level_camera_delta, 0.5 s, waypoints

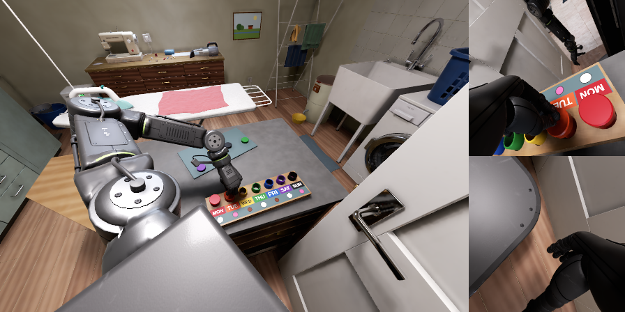R 167 1006 -281, -31 87 -39, 67 49 57, 81, tips 13 -10 103, 18 89 104, 3 90 105, -11 90 102, -24 88 86. L -20 510 297, 0 100 1, -62 0 78, 0, tips 12 -39 103, 21 -40 105, 4 -42 104, -8 -33 50, -18 -33 45. Base. Head 48 47. Camera 1362, 0 73 68, 100 0 0

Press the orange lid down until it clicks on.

R500500500500500500500t500500500i500500500r500500500 L500480500500500500500t502488495i497506497m500504497r500498496l500498497 B500500500
